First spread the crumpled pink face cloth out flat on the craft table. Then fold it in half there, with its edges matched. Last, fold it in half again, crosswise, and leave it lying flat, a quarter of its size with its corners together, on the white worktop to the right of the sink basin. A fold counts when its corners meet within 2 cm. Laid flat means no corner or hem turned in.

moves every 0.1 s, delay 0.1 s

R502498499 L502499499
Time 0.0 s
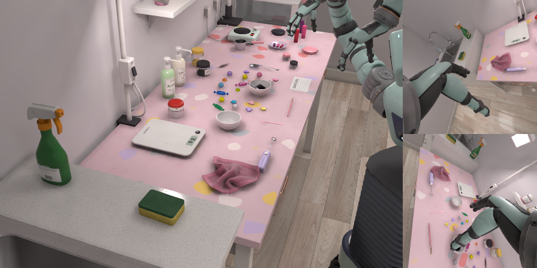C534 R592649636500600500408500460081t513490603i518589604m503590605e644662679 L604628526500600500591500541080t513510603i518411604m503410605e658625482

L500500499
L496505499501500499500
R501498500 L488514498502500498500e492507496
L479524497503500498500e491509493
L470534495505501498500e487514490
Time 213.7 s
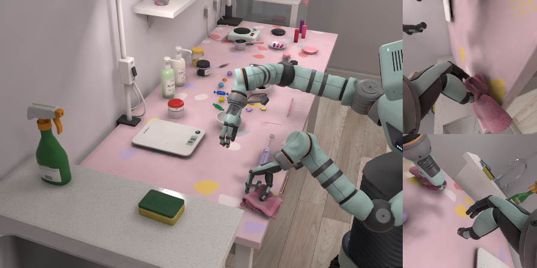C534 R525705544492598484454483413036t513515604i518564605m503564605e579687629 L543725503475572435593500464024t510485605i513434606m505464560e628723482

L500499500t505515498i500497500
L500499501t505510498
L500499501t505505499
L500499500t505501500
L499499500t504498501
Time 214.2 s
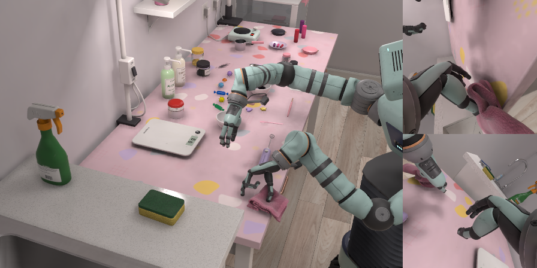C534 R525705544492598484454483413036t513515604i518564605m503564605e579687629 L542725503475572435593500464046t513504602i513427605m505463562e627722483

Lt504495501
L500499500t503494501
L499499500t503494501
L499499500t503494500
L499499500t503493500
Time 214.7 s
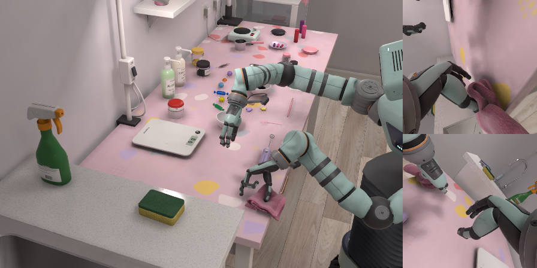C534 R525705544492598484454483413036t513515604i518564605m503564605e579687629 L541725503475572435593500464042t513500604i513427605m505463562e627721483

L499499501t503493500
L500497501
L503487500503500503500e499495496
L507475499506500506500t502497501
L515471495509501509500t501498501
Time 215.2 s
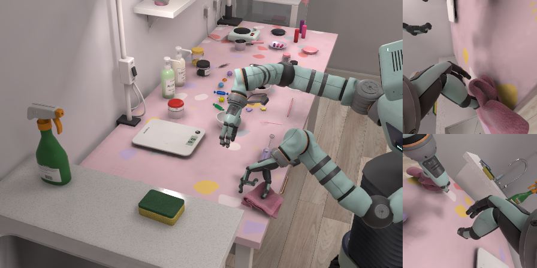C534 R525705544492598484454483413036t513515604i518564605m503564605e579687629 L541720504472573438593505464035t516492604i513427605m505463562e627720482

L524474492512501512500t498501501
L529479489513501514500t497502500
L530482489513502515500
L527485490511501513500t499502500
L522488492509501510500
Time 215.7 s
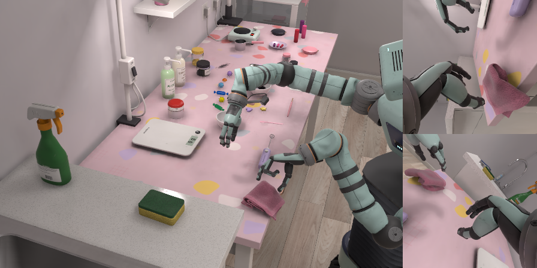C534 R525705544492598484454483413036t513515604i518564605m503564605e579687629 L554709500451576457587537466036t513494604i513427605m505463562e635731471

L513493495
L504497498501500502500
hold
hold
hold
Lt500501500i500498500m500500504
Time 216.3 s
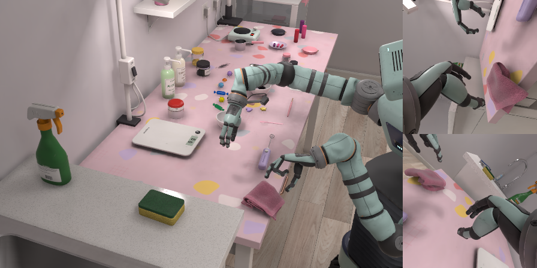C534 R525705544492598484454483413036t513515604i518564605m503564605e579687629 L557707498447575460584542467037t513495605i513427605m505463562e637733469

Lt500506500i502492500m499496519
Lt500512500i504488500m498476537
Lt500514499i504490499m498456536
Li503492499m499457522
Lm500470506
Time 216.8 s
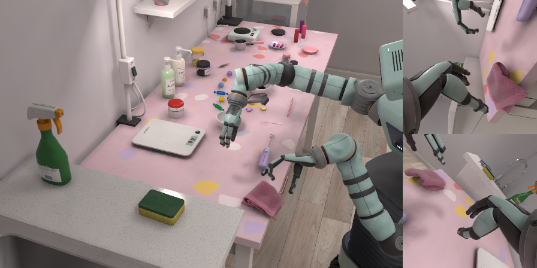C534 R525705544492598484454483413036t513515604i518564605m503564605e579687629 L557707498447575460584542467076t513509604i517414605m503426605e637733469

Lm500485500
hold
hold
hold
L512506492507504507500t500492501i500509501m500505500
L523513484513508514500t500486501i500514501m500511500
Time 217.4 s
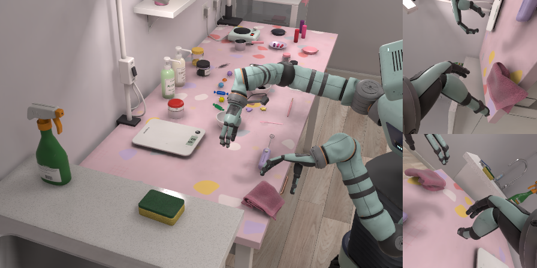C534 R525705544492598484454483413036t513515604i518564605m503564605e579687629 L557707499447575460584542467080t513510603i518411604m503411605e637733469

L525517482514510517500t500485501i500515501m500512500
L521521485514510517500t500489500i500506500m500512500
L513525490513509516500t500495500i500505500m500505500
L506528494511508516500t500497500m500505500
L500526498508506513500t500495500i500503500m500501500
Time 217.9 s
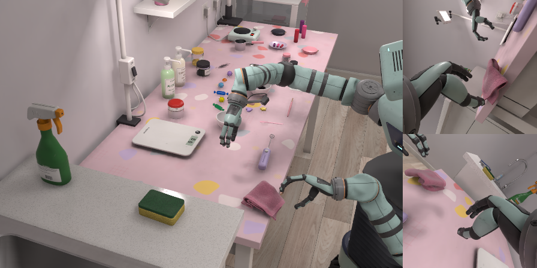C534 R525705544492598484454483413036t513515604i518564605m503564605e579687629 L566719492420560491559575470053t513493605i518428605m503426605e668755456

L496520502506504509500t500499500i500501500m500502500
L493512505504502505500t500497500i500503500m500502500
L492506506t500502500i501500500
L496502504500500501500i500499500
Li500499500
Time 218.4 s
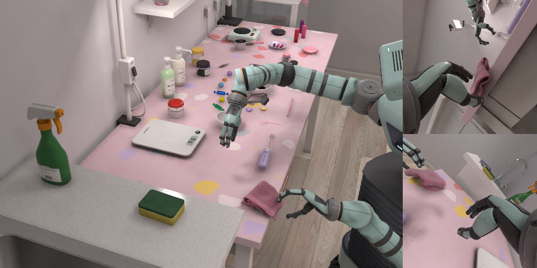C534 R525705544492598484454483413036t513515604i518564605m503564605e579687629 L563728494413550500548583473048t513491605i518430605m503429605e671760461

hold
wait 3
L500498500
hold
hold
hold
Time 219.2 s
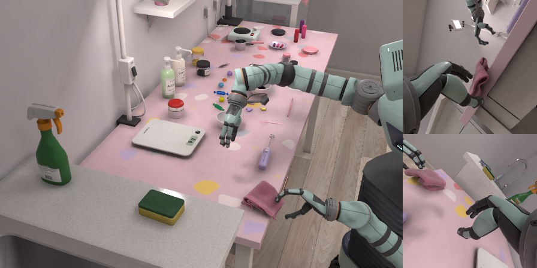C534 R525705544492598484454483413036t513515604i518564605m503564605e579687629 L563728494413549500548584473050t513492605i518429605m503429605e671760461

L497501502
L493503504
L492501504
L492499504
L492499504
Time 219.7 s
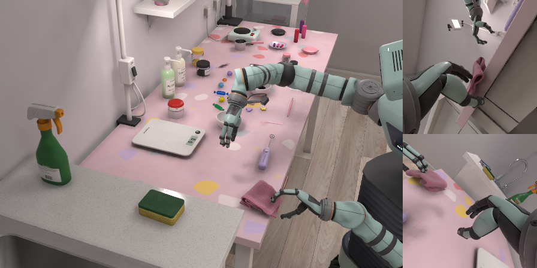C534 R525705544492598484454483413036t513515604i518564605m503564605e579687629 L559729496413549500548584473050t513492605i518429605m503429605e668760463

L493499504
L497498502
hold
hold
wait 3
L505501498
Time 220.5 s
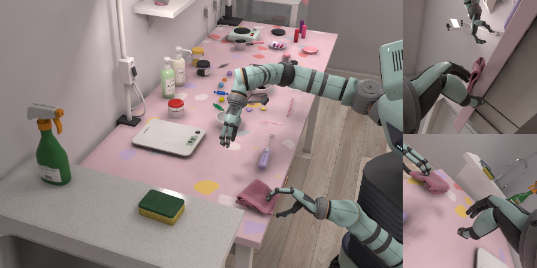C534 R525705544492598484454483413036t513515604i518564605m503564605e579687629 L557729497413549500548584473050t513492605i518429605m503429605e666759465

L508503496
L509502494
L510500495
L507500497
hold
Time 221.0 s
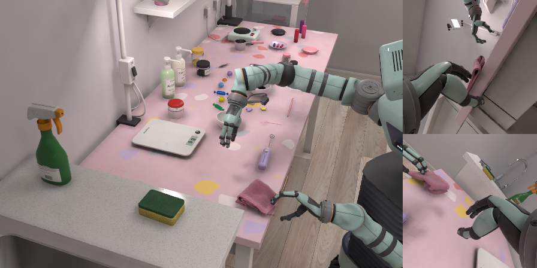C534 R525705544492598484454483413036t513515604i518564605m503564605e579687629 L561731494413550499548584473050t513492605i518429605m503429605e671761463

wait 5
L501498500
hold
L501497500
L500493501499500498500
L498489502498500496500
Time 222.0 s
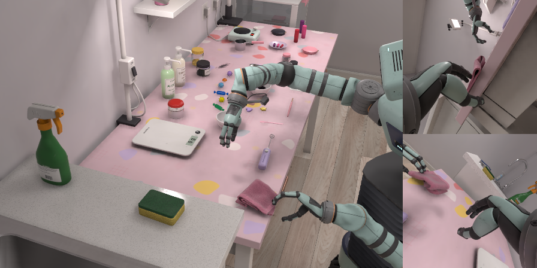C534 R525705544492598484454483413036t513515604i518564605m503564605e579687629 L560730495414551499549583473050t513492605i518429605m503429605e670760462

L495489503497500495500
L493492505497500495500
L494497505498500495500e487490496
L496501504498500497500
L498505502
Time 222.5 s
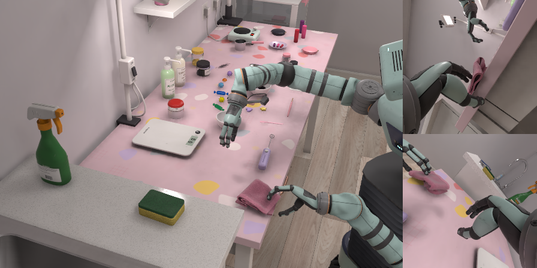C534 R525705544492598484454483413036t513515604i518564605m503564605e579687629 L557728497418558497556577469050t513492605i518429605m503429605e663755460

L501507500500500499500
L506506497
L510503495500500500500
L511501494
L511500494
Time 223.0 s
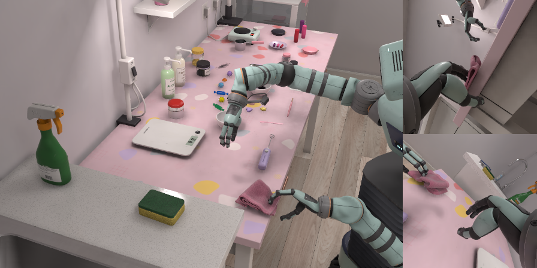C534 R525705544492598484454483413036t513515604i518564605m503564605e579687629 L560731495419558496556577469050t513492605i518428605m503429605e667756459

L507499496
Li500502500
hold
Li500502500
hold
Lt500498500i500503500m500502500
L501498500501500502500t500495500i500505500m500505500
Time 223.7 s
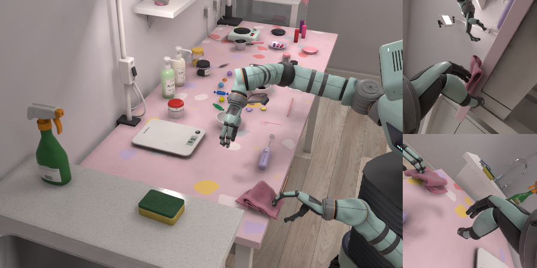C534 R525705544492598484454483413036t513515604i518564605m503564605e579687629 L562731494419558496556577469050t513492605i518429605m503430605e668757458

L500497501502500504500i500505500m500505500
L500496501503500505500t500496500i500505500m500505500
L500496501503500505500t500496500i500505500m500505500
L499496501502500505500t500496500i500505500m500505500
L499497501502500505500t500496500i500505500m500505500
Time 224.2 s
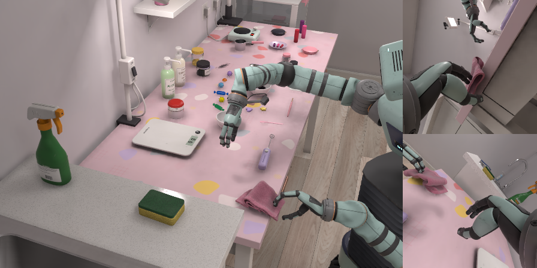C534 R525705544492598484454483413036t513515604i518564605m503564605e579687629 L561730495415553499551581472039t513487605i518434605m503436605e670759461

L499497501503500505500t500496500i500505500m500505500
L500496501503500505500t500495500i500505500m500505500
L500496501502500504500t500495500i500505500m500505500
L500496500502500503500t499495500i500505500m500505500
L500495500t499495500i500505500m500505500
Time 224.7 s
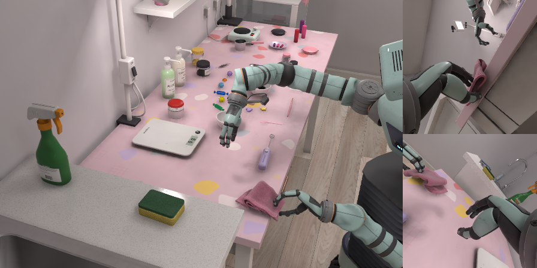C534 R525705544492598484454483413036t513515604i518564605m503564605e579687629 L560729495411545501543587476023t513480605i518442605m503445605e671762465

L500495500t500495500i500505500m500505500
L500495501t500495500i500505500m500505500
L500495501t500494500i500506500m500505500
L500495501t500494500i500506500m500506500
L500495500t500494500i500506500m500506500
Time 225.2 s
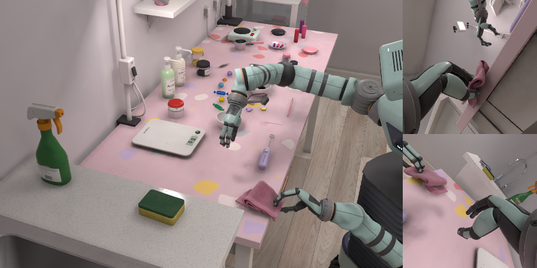C534 R525705544492598484454483413036t513515604i518564605m503564605e579687629 L559727496410544501542587476009t513472605i518450606m503452606e669761465

L501496500t500493499i500507499m500506499
Lt500492499i500508499m500507499
Lt500496499i500508498m500507499
Li500508498
Lt501488497i499507498m501504498
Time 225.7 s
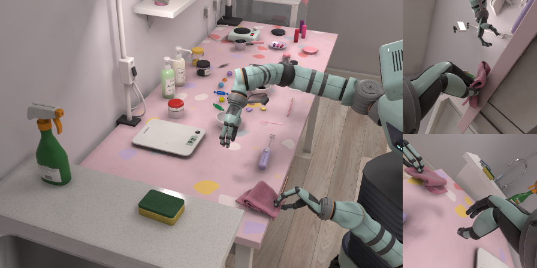C534 R525705544492598484454483413036t513515604i518564605m503564605e579687629 L559726496410544501542587476003t512473606i518455606m503458607e669761465

Lt502481494i498510496m501505496
L501497500t502475491i498513494m501507495
L500489500
L499479500499500499500i499514494
L497473501499499498500
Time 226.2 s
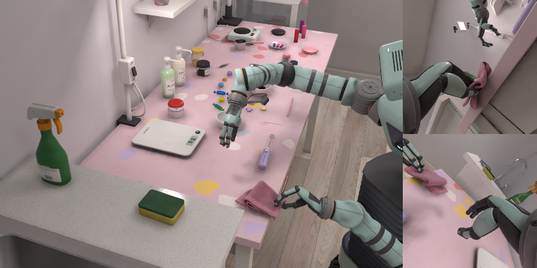C534 R525705544492598484454483413036t513515604i518564605m503564605e579687629 L559724496410544501543587476001t512471606i518456606m502458606e666759464

L495470503499498499500
L494469504499498499500i496512495
L493469504499498499500
L493470504499498499500
L494470505500498499500i501513495
